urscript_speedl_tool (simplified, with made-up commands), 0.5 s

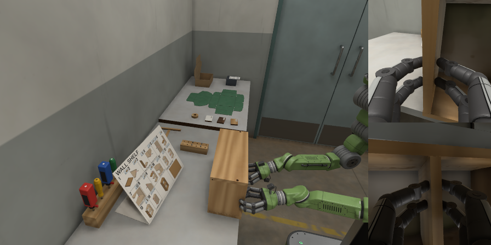R 294 841 859, -93 36 -2, 1 -1 -100, 9, tips 18 -5 142, 18 19 146, -18 16 146, -18 -9 144. L 251 802 667, -99 14 3, 3 -1 100, 15, tips 18 18 146, 18 -14 146, -18 -15 146, -18 16 146. Base. Camera 916, 0 51 86, 100 1 0

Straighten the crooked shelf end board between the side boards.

right: speedl(in_tool([-0.002, 0.001, 0.000, 0.00, 0.00, 0.00]), a=5)
right: rq_move(255)
right: set_thumb([0.001, 0.000, -0.003])
right: set_index([0.000, 0.000, 0.000])
right: set_middle([0.000, 0.000, 0.000])
right: set_ring([0.000, 0.000, 0.000])
left: speedl(in_tool([-0.003, -0.003, -0.015, 0.00, 0.00, 0.00]), a=5)
left: rq_move(255)
left: set_thumb([0.000, -0.002, 0.000])
left: set_index([0.000, 0.003, -0.002])
left: set_middle([0.000, 0.003, -0.002])
left: set_ring([0.000, 0.000, 0.000])
set_base([0.000, 0.000, 0.000])
